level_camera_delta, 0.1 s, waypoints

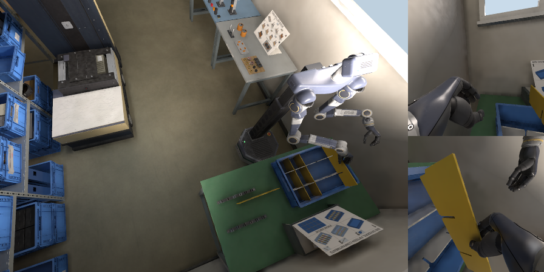R 1189 1268 352, 19 79 -59, 90 9 42, 0, tips 16 40 124, 22 56 125, 4 54 125, -12 51 122, -28 51 109. L 1392 1184 485, -19 69 -69, -68 41 60, 25, tips 15 -27 124, 21 -67 125, 4 -67 125, -12 -67 122, -28 -70 109. Base. Camera 2326, 7 92 39, 100 -8 0

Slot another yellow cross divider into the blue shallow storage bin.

R543500507499491499499t501514495i499491496m500498499r500498499l500500500 L499500500 B500501500
